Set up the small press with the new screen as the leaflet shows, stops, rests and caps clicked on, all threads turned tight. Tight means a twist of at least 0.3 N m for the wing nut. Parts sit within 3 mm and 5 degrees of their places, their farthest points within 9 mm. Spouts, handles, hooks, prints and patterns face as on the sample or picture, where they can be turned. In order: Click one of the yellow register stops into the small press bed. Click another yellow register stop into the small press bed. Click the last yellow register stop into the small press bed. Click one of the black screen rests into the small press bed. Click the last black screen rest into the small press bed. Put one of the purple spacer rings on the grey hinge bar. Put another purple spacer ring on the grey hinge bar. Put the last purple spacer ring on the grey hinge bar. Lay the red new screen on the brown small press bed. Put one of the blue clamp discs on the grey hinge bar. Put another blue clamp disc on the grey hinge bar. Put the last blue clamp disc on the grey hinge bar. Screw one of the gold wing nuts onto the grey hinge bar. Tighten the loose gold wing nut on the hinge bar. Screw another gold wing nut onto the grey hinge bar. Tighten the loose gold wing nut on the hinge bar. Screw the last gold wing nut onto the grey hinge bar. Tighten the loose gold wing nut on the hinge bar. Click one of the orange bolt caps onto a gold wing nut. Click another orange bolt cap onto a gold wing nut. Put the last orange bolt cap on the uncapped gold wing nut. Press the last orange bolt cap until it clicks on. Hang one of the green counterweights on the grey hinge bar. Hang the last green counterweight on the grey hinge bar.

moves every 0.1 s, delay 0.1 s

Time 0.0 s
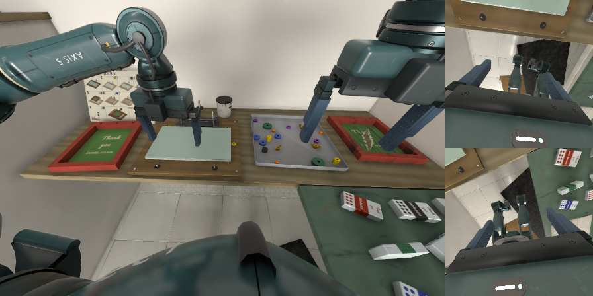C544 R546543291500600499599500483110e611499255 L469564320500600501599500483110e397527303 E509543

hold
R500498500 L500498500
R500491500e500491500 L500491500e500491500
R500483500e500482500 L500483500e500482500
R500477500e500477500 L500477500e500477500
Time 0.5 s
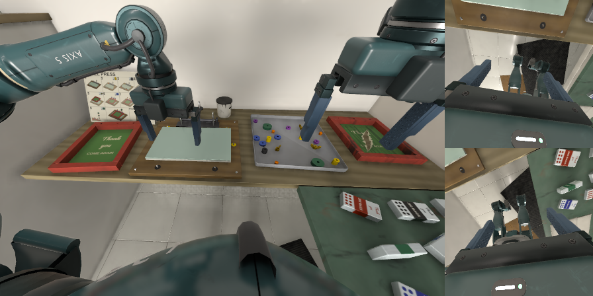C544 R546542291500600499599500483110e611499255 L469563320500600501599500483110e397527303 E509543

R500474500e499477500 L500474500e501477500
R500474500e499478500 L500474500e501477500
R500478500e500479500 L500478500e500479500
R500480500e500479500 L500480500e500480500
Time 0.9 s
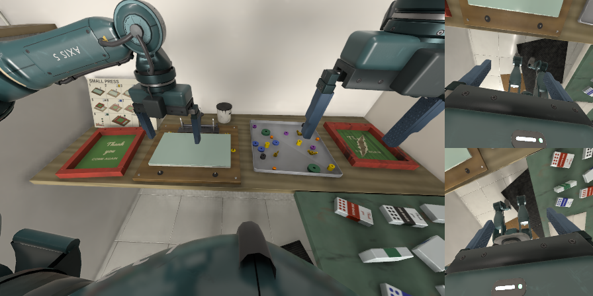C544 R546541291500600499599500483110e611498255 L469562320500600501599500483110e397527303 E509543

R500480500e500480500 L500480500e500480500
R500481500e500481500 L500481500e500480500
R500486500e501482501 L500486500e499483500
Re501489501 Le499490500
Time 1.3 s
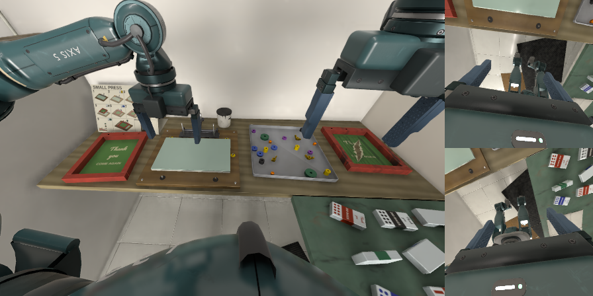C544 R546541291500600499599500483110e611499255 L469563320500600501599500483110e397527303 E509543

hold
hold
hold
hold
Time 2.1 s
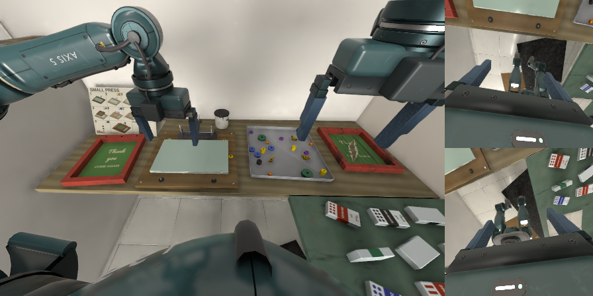C544 R544542293500600499599500487110e610499259 L465564319500600501599500487110e394527300 E507544

E393526
E382528
E391526
E417520
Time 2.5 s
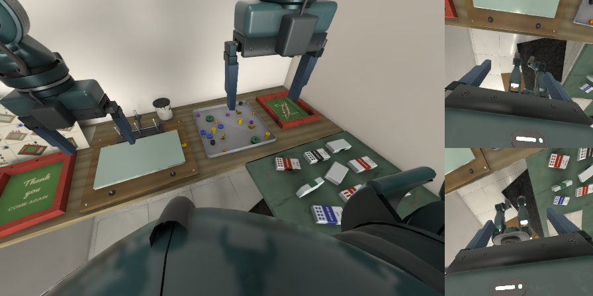C551 R507540308501600499593500536110e581496310 L425561294500600501593500536110e372524243 E479551

hold
hold
hold
hold
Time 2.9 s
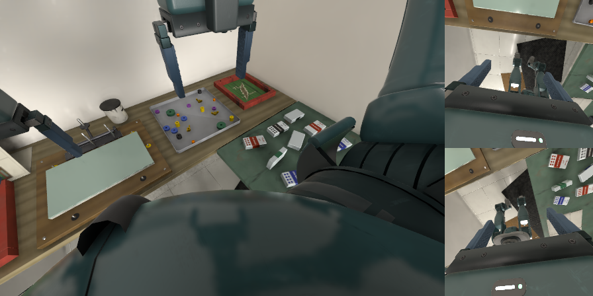C553 R493539309501600499586500551110e566495323 L415560281500600501586500550110e371524223 E469553

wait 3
B501501500
B504504502
B510509505
B517515509
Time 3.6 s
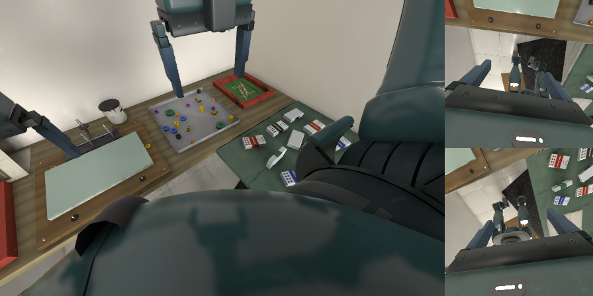C553 R493539309501600499586500551110e565495324 L415560281500600501586500551110e370524222 E469553

B523520512
B528524514
B532528516
B536532518
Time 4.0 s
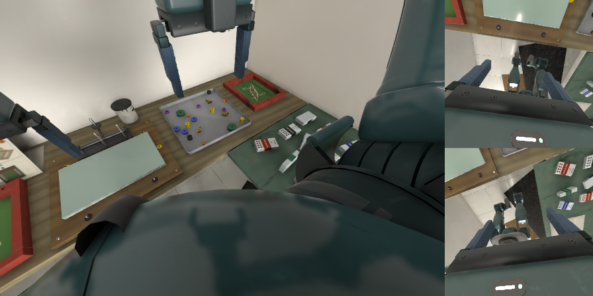C553 R493539309501600499586500551110e563495324 L415560281500600501586500551110e369524222 E469553

B538535520
B540537521
B541538522
B542537521
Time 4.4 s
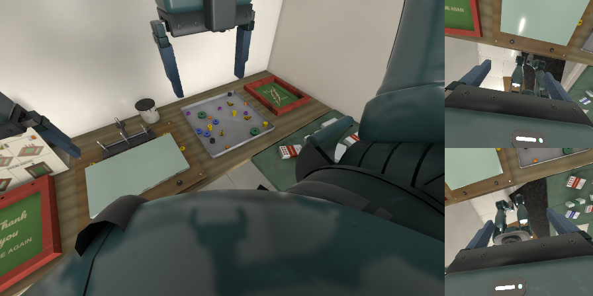C553 R493539309501600499586500551110e566495323 L415560281500600501586500551110e371524222 E469553

B541536521
B539535520
B537533519
B534530517
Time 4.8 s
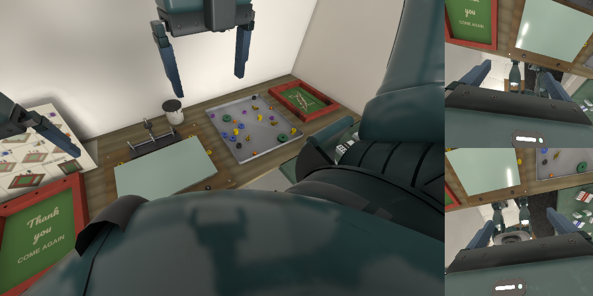C553 R493539309501600499586500551110e563495324 L415560281500600501586500551110e369524222 E469553

B529526515
B524522513
B519517510
B513512507
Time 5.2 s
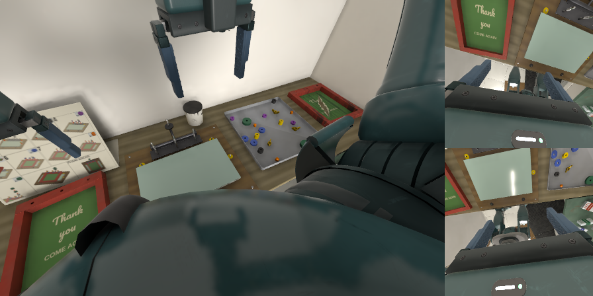C553 R493539309501600499586500551110e565495323 L415560281500600501586500551110e370524222 E469553

B507506503
hold
hold
hold
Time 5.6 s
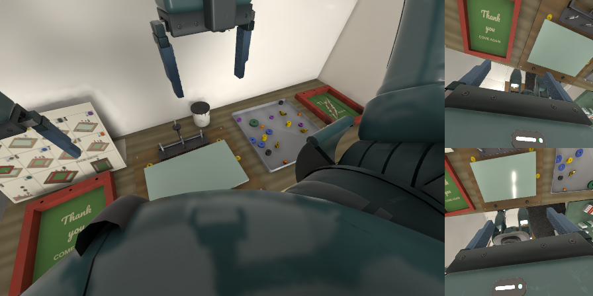C553 R493539309501600499586500551110e566495323 L415560281500600501586500551110e372524222 E469553

hold
hold
R509505503500502500460 L494503492500497500460
R519511508500505500460 L486505483500492500460
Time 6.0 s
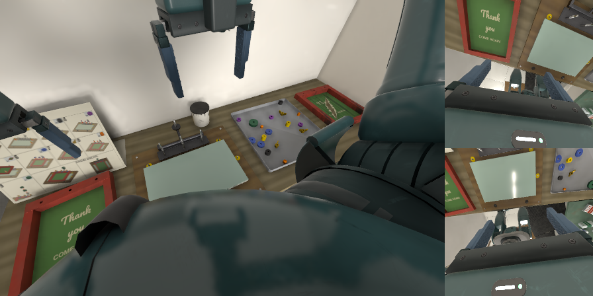C553 R493539309501600499586500551110e568496323 L415560281500600501586500551110e371524221 E469553

R532519513500509500460 L476509471500484500460
R542525517500512500460 L468512462500478500460
R549529520500514500460e551535489 L463516456499473500460
R551531521500516500460 L462518454499470500465
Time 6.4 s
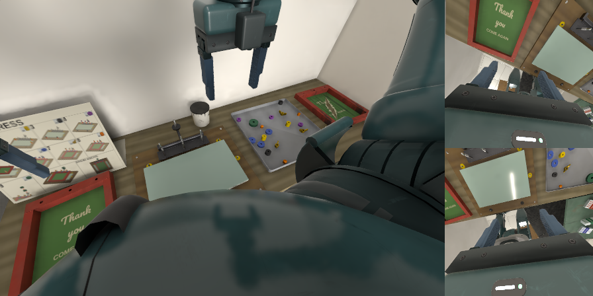C553 R508548316500600499593500538075e585508321 L403565268500600501570499572076e368529200 E469553

R552531521500517499465 L464522457499471500500
R552531521500518499500 L468526462499474500500
R553531522500519499500 L476529471499479500500
R553531522500519499500 L484529481499485500500
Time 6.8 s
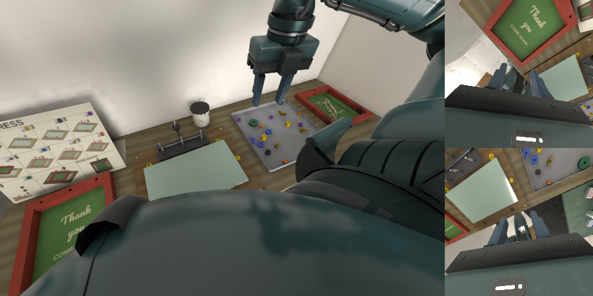C553 R528559323500600499599500516043e600524314 L390573252500600501539499592046e371535181 E469553

R553531522500519499500 L492524491499492501500
R553531522500520499500 L497517497
R553531522501521499500e516536464 L499508499
R553531522501521499500e513524466 L500503500
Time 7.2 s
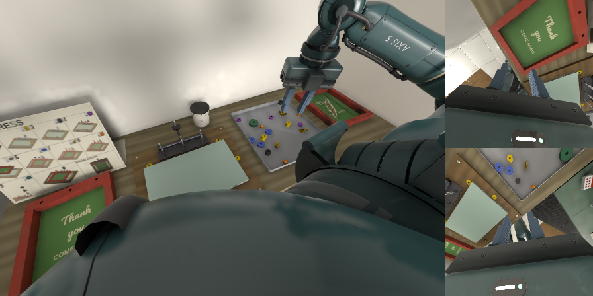C553 R553575333500600499599500484035e614547294 L385584247500600500525500597046e374537173 E469553

R553531522500520499500e514508465
R554531522500520499500e511501470
R553530523501520499500e507503477 L500499500
R553531523501520499500e504505484
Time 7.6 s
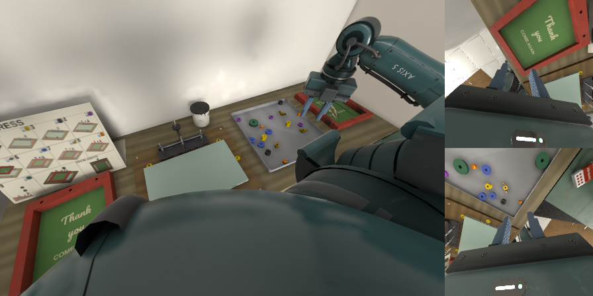C553 R576588342500600499589500455035e618549282 L385584247500600500525500597046e374537173 E469553

R552530523501519500500e502503491
R552531523501518500500e501501496
R552532522501518499500e500499501
R551533522501517499500e498498509
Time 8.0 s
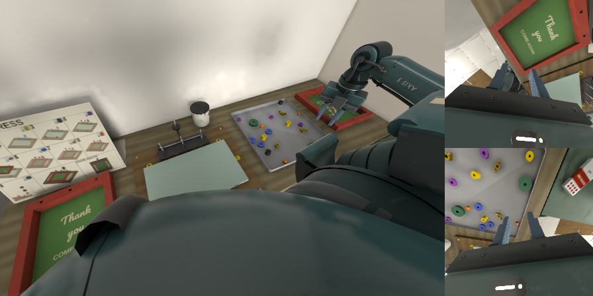C553 R598601351499600499573500432035e619550280 L385584247500600500525500597046e374537173 E469553

R547535521501516499500e497497512
R540537519501514500500e496495516
R530536514501511500500e495498518
R519532510501508499500e495494517
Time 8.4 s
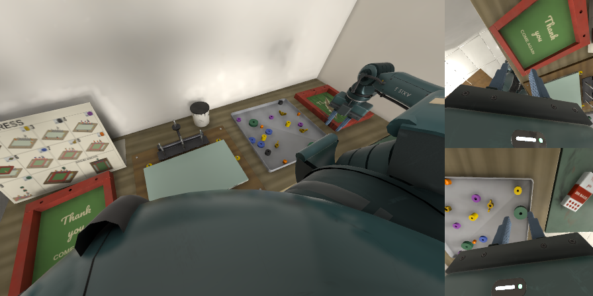C553 R617617359499600499556499417035e617549286 L385584247500600500525500597046e374537173 E469553

R510524507e496490515
R505517504501502499500e497491511
R501508502e499495504
hold
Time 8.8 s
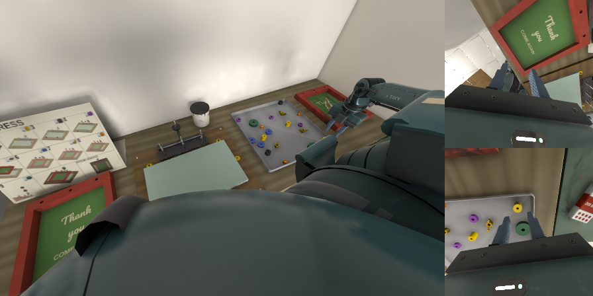C553 R621627361500600500551500414035e616546290 L385584247500600500525500597046e374537173 E469553

hold
hold
hold
R501507501
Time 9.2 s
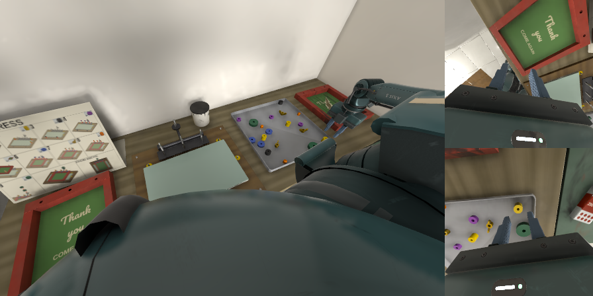C553 R620627361500600500551500414035e616545290 L385584247500600500525500597046e374537173 E469553

R502515502e496492511
R502521503e492490519
R501524502e491492520
R501519502
